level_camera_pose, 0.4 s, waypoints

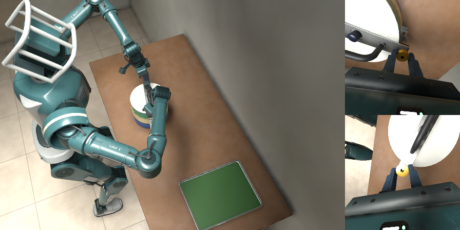R -112 1242 805, -26 94 22, 66 0 75, 29. L -148 1259 1017, 20 98 7, -33 0 94, 29. Base. Camera 1435, -1 85 53, 100 1 0
R472810451474594522566500575029 L463815504520598507467500594029 B500500500

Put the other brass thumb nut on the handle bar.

R472813451474594523566500575001 L463815504519598507467500595000
